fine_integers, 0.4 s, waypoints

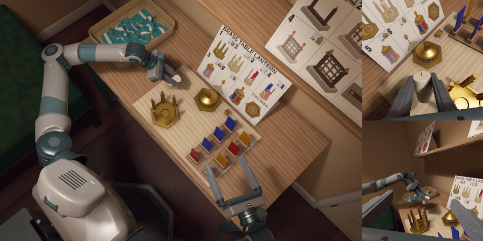R 475 -178 1197, 37 93 -7, 86 -37 -36, 128. L 643 266 978, 44 -42 -79, -69 -73 0, 36. Base. Camera 212 -248 2166, 25 27 -93, 75 -67 0
47489,-17846,119693,-16377,-7129,-11811,12800,64283,26611,97839,25758,-10227,8736,3589,0,0,0

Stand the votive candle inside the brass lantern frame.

47476,-17844,119710,-16380,-7130,-11814,12800,61295,25425,99609,20515,-13997,9574,2912,3,20,4
